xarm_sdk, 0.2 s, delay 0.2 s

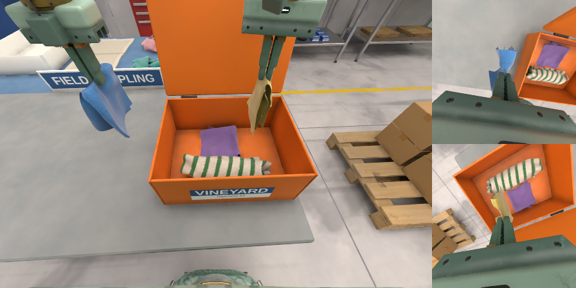R 484 -99 290, 0 0 -100, 17 99 0, 3. L 482 243 280, 0 -1 -100, 0 -100 1, 3. Base. Head 0 52. Camera 162 0 467, 62 0 -78, 0 -100 0
right.set_servo_cartesian([483.6, -98.9, 290.4, 179.8, 0.1, 170.1])
right.set_gripper_position(23)
left.set_servo_cartesian([482.1, 243.5, 280.2, 179.5, -0.3, 0.3])
left.set_gripper_position(26)
base.move(0.0, 0.0, 0.0)
head.move(0.0, 51.5)

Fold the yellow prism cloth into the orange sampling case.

right.set_servo_cartesian([483.6, -98.8, 290.4, 179.8, 0.0, 170.0])
right.set_gripper_position(13)
left.set_servo_cartesian([482.0, 243.6, 280.2, 179.5, -0.3, 0.3])
left.set_gripper_position(41)
base.move(-0.1, -38.7, 0.0)
